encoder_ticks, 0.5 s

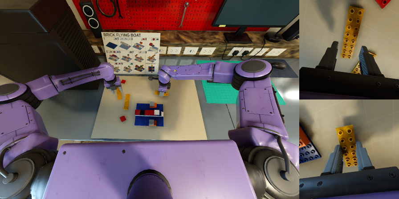R joints 93 27 62 94 71 74 -34, 492 -98 46, 0 0 -100, 98 -19 0, 31. L joints 85 49 74 98 -71 -84 -94, 506 225 60, 0 0 -100, 21 -98 0, 47. Torso joints 839. Base. Head -1 63. Camera 114 -1 684, 45 -1 -89, -2 -100 0
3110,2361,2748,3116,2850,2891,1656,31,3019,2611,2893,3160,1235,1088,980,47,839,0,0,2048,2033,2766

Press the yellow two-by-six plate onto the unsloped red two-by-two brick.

3126,2306,2832,3225,2802,2995,2184,0,3020,2611,2893,3160,1236,1088,981,47,838,0,0,2048,2034,2765
